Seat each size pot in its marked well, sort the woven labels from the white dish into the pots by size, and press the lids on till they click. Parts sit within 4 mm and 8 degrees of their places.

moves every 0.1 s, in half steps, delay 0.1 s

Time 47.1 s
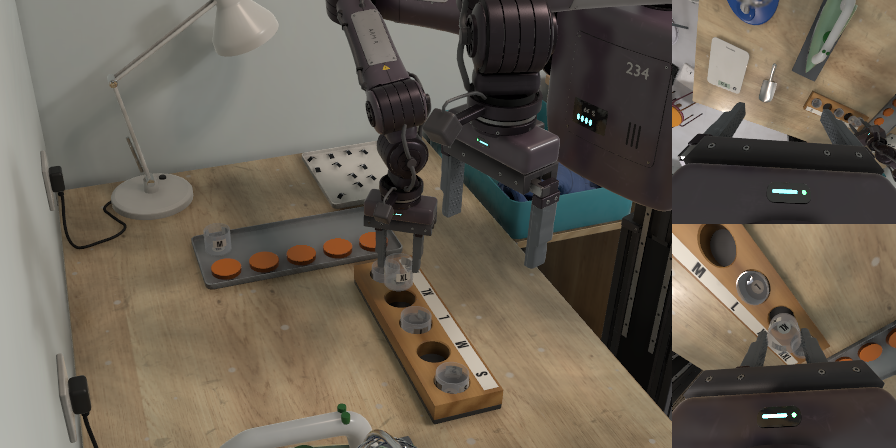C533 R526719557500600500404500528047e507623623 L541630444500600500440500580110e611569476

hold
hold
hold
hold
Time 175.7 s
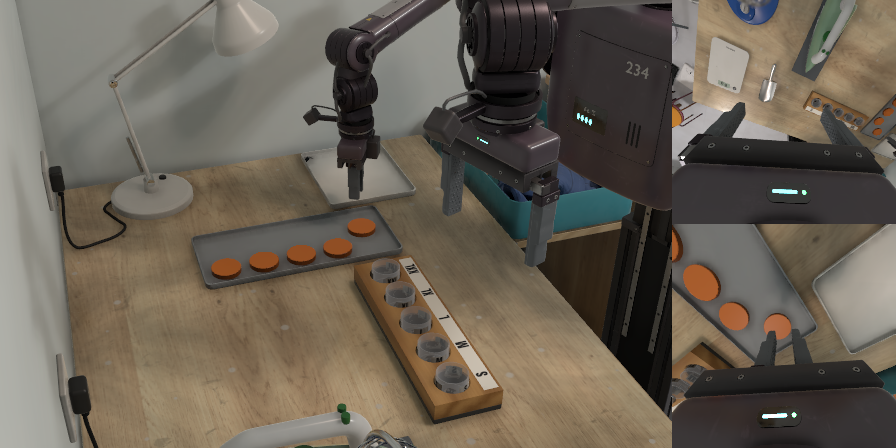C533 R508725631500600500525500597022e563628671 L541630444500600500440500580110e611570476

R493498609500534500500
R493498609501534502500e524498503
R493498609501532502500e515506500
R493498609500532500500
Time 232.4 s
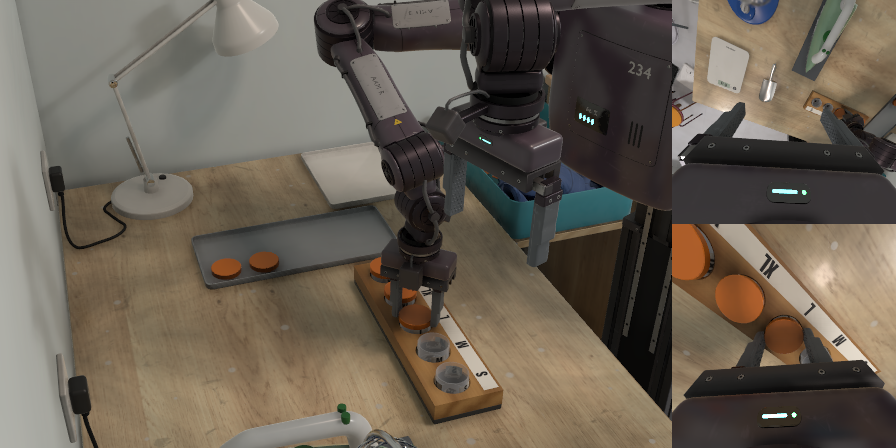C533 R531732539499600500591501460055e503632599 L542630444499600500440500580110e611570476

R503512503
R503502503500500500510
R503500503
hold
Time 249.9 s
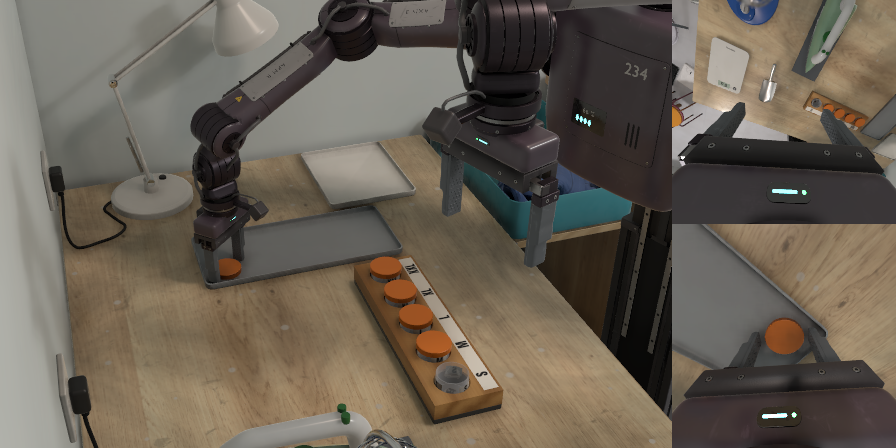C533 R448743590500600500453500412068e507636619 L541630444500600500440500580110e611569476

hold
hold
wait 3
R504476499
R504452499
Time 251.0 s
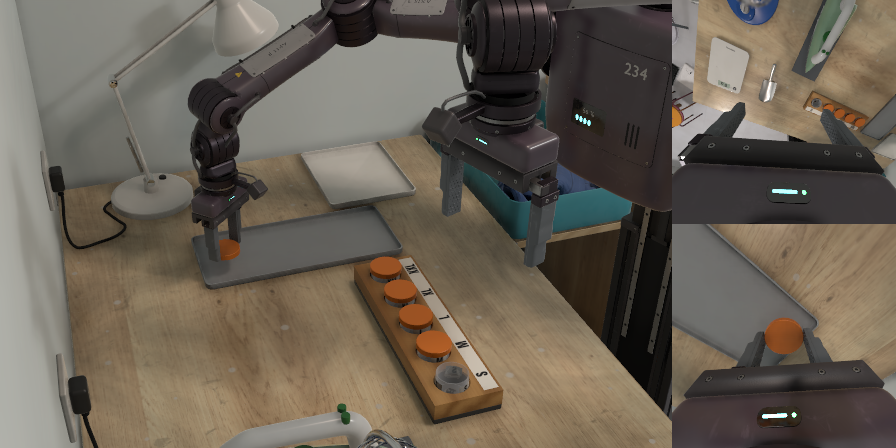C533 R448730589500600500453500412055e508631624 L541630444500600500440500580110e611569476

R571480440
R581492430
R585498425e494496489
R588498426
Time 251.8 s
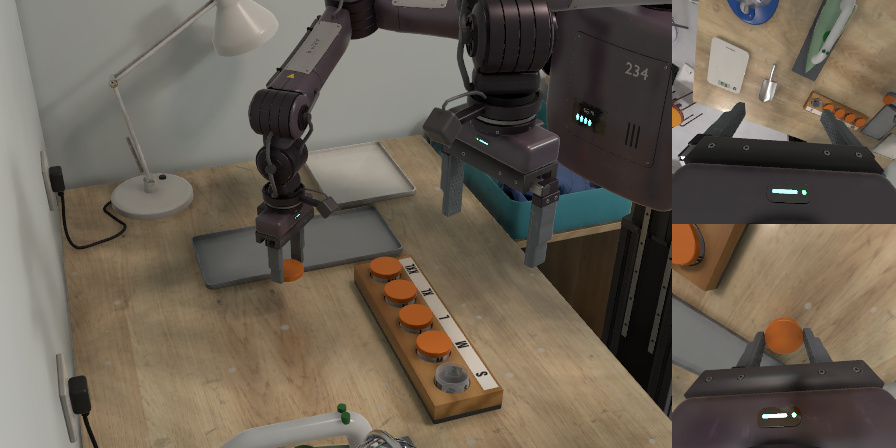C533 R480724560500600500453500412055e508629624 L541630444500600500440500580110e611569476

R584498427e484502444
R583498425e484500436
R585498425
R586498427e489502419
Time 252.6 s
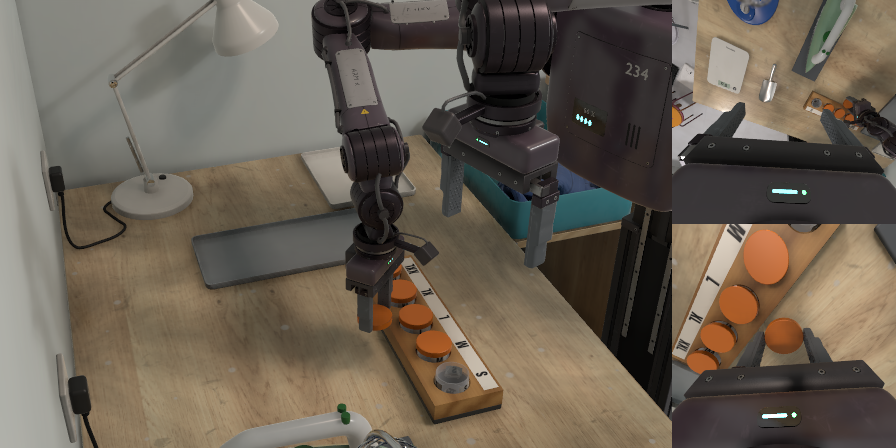C533 R517724528500600500453500412055e503629595 L541630444500600500440500580110e611569476

R584498427e519496402
R581498430
R571502440e527506420
R556504453e529490432
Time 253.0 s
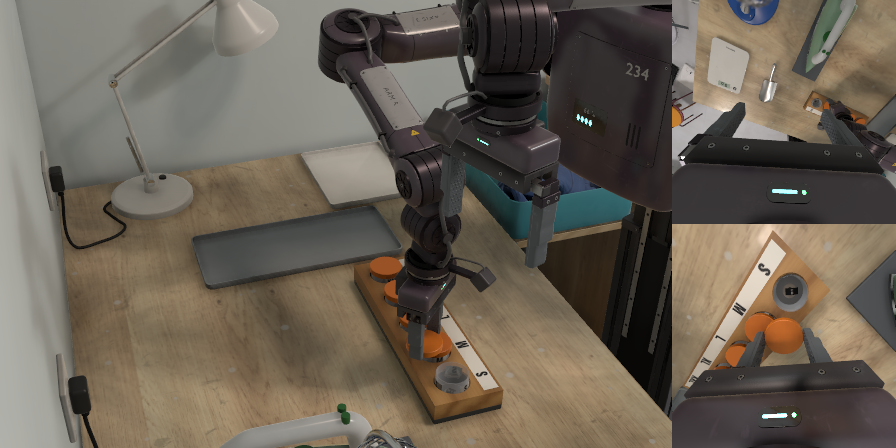C533 R535724512500600500453501412055e507629574 L541630444500600500440500580110e611569476

R537506470e521490454
R519508486
hold
R501502502
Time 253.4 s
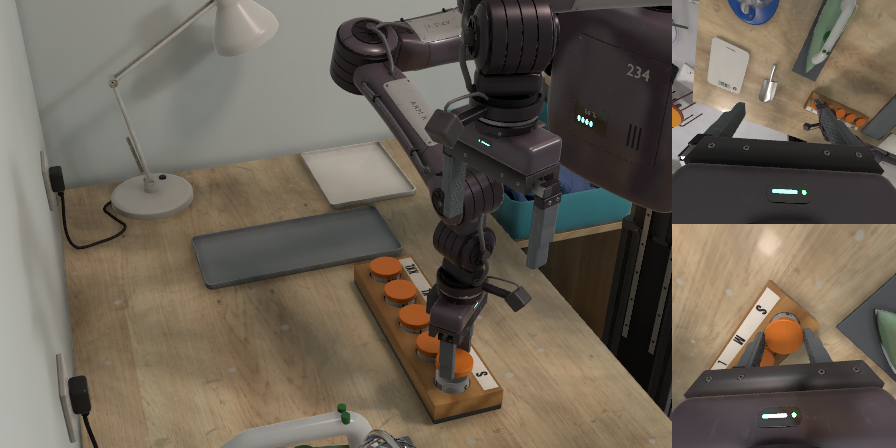C533 R544726504500600500453500412055e511627563 L541630443500600500440500580110e611570476

hold
hold
hold
hold
R499498504
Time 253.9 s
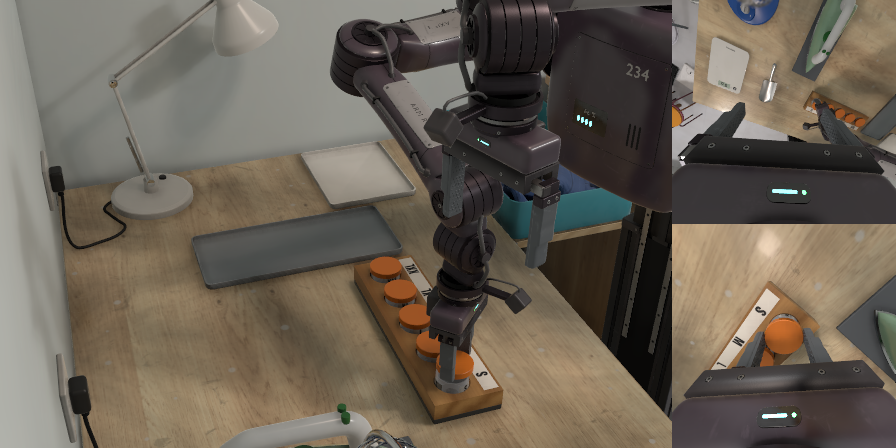C533 R544726504500600500453500412055e511628563 L541630444500600500440500580110e611569476

R499500504
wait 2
R501498502
hold
R501504502
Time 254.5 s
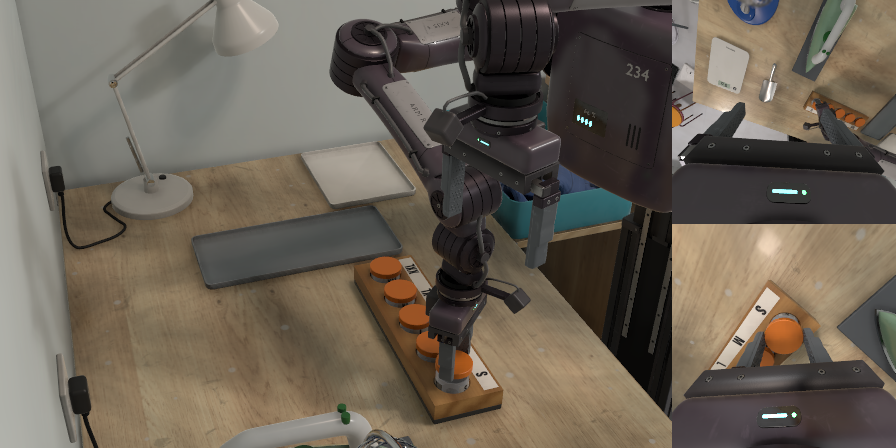C533 R543727504500600500453500412055e511628564 L541630444500600500440500580110e611569476

R501516502
R501522502
R501518502
R503510501
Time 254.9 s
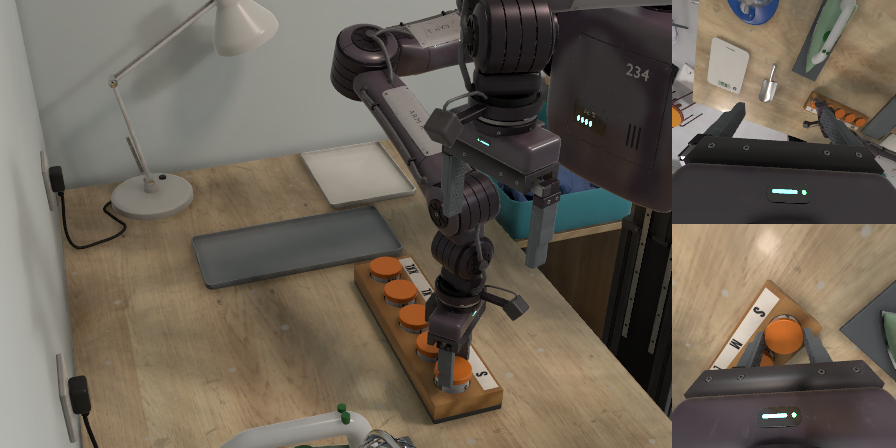C533 R543730504500600500453501412055e511630563 L541630444500600500440500580110e611570476

hold
hold
hold
R501506502
R501514502
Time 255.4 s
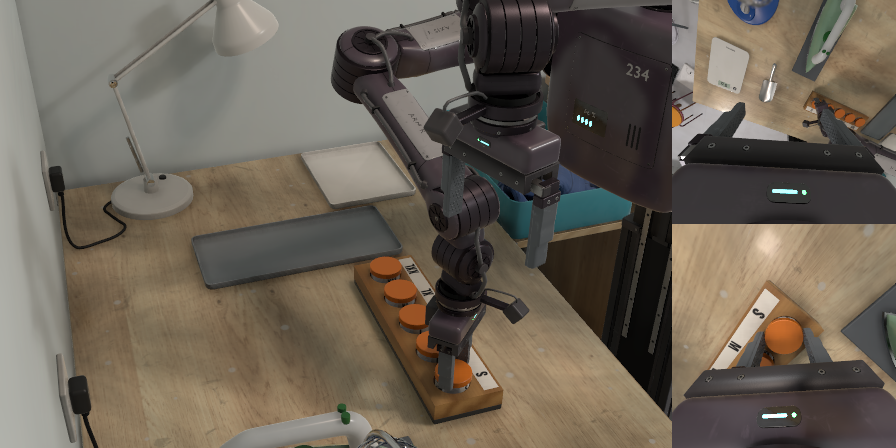C533 R543731504500600500453500412055e512630563 L541630444500600500440500580110e611569476

R501522502
R501528504
hold
R501526504
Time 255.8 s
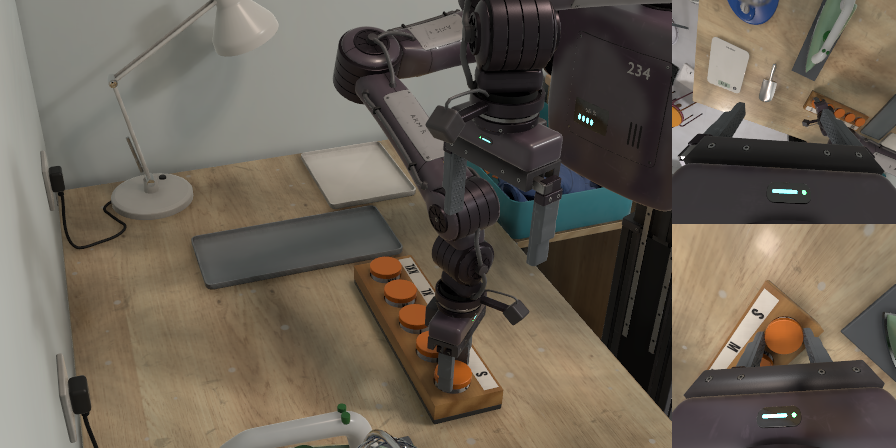C533 R543732504500600500453500412055e512631563 L542630444499600500440500580110e611569476

hold
hold
hold
R501508504
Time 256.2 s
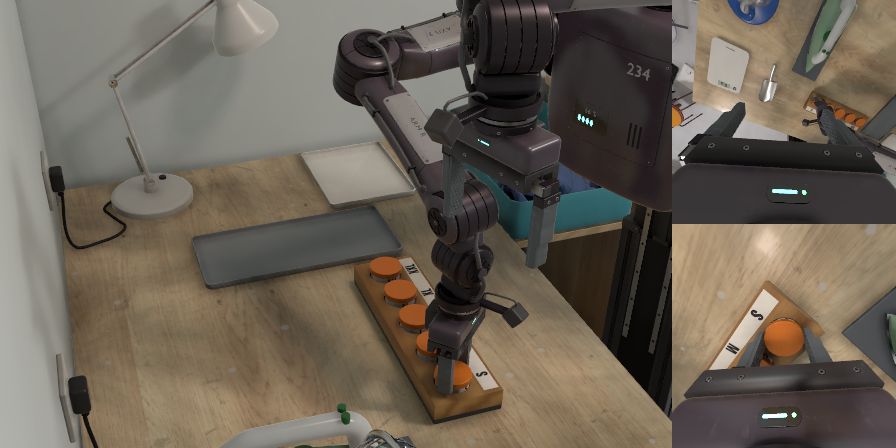C533 R543733504500600500453500412055e512632563 L541630444500600500440500580110e611570476

R501500504500500500510
R501500504
hold
hold
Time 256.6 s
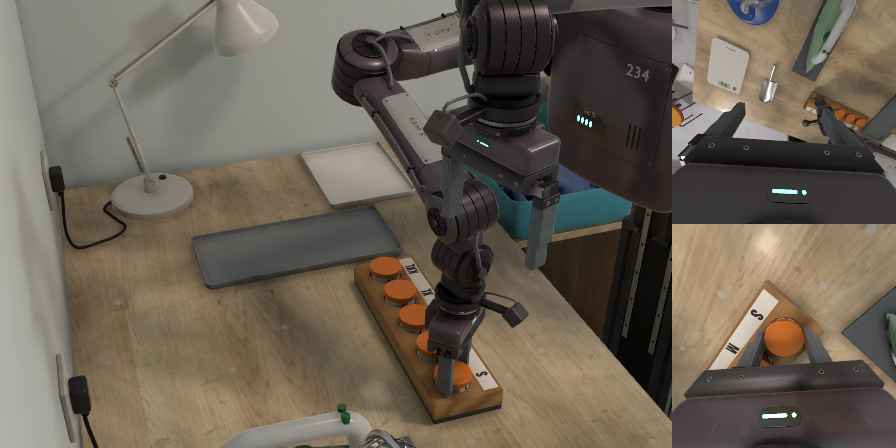C533 R543733504500600500453500412055e512632563 L541630443500600500440500580110e611570476

hold
hold
R501494502
R501476502
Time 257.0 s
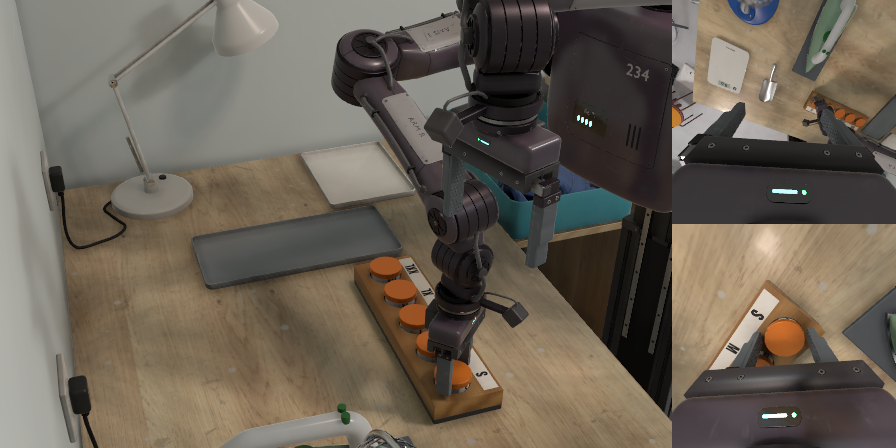C533 R543733504500600500453500412065e512632563 L541630444500600500440500580110e611569476

R501456504
R498434513e494458514
R492420528e491428526
R485416547e489412545
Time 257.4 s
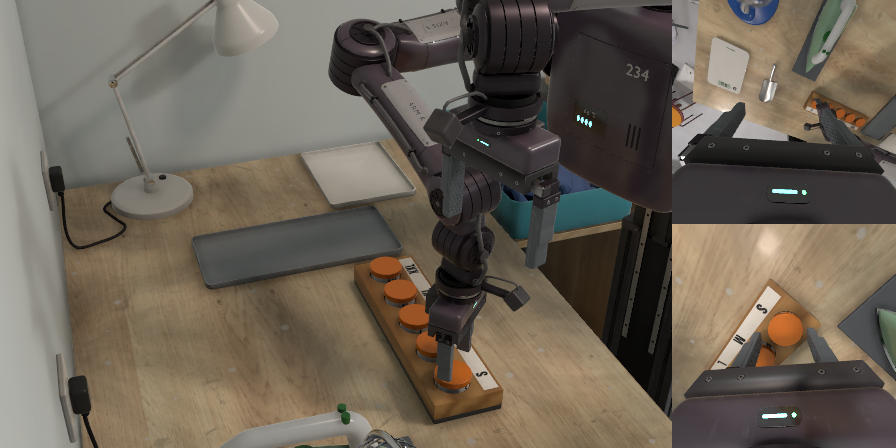C533 R543724505500600500453500412065e511626565 L541630443500600500440500580110e611569476

R479420561e490420562
R481430559e491444564
R486446548e493466552
R491466530e498476534
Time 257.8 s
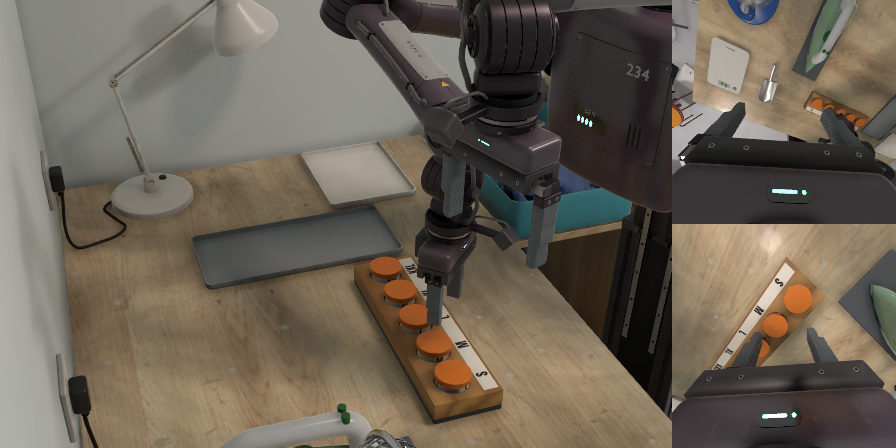C533 R539707516500600499453499412065e508609578 L541630444500600500440500580110e611569476

R495480516e503480516
hold
hold
hold
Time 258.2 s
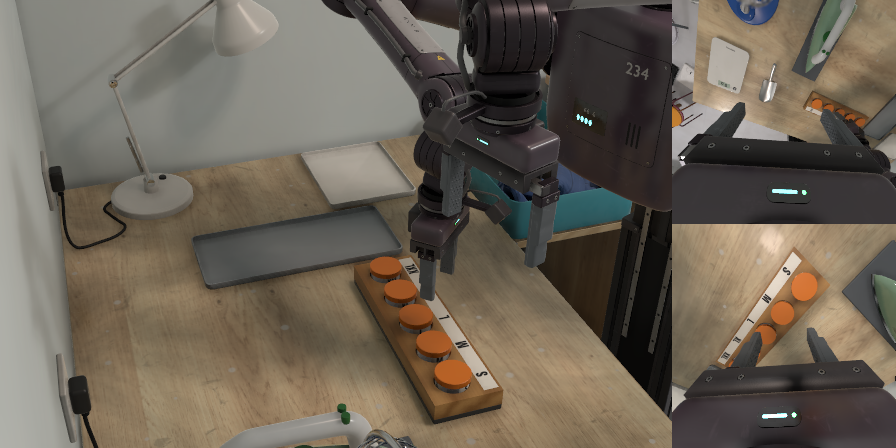C533 R537702521500600500453500412065e508605583 L541630444500600500440500580110e611569476

R503498501
hold
hold
hold
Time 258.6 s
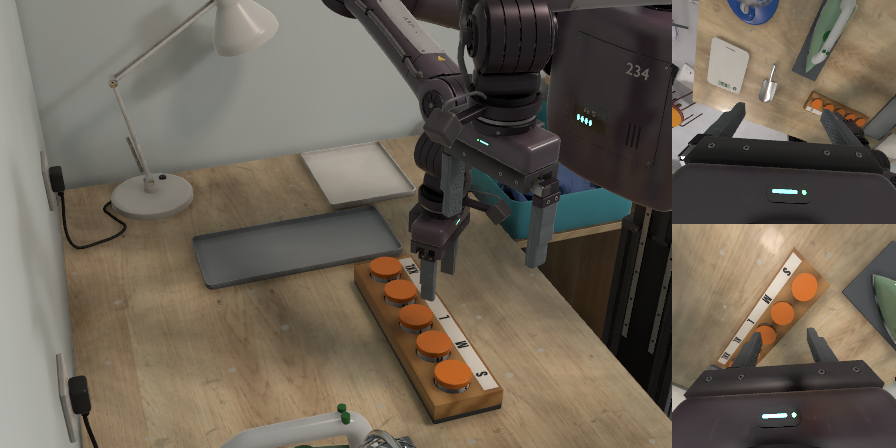C533 R537702521500600500453500412065e508605583 L541630444500600500440500580110e611569476

hold
hold
hold
hold
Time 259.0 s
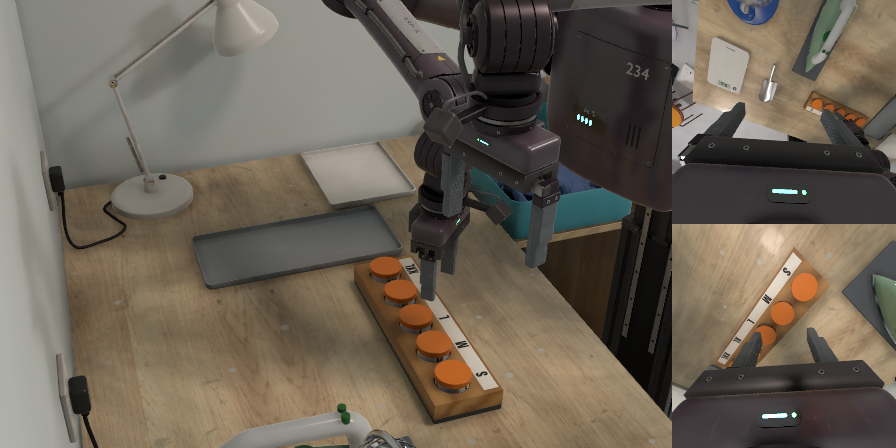C533 R537702521500600500453500412065e508605583 L541630444500600500440500580110e611569476

done
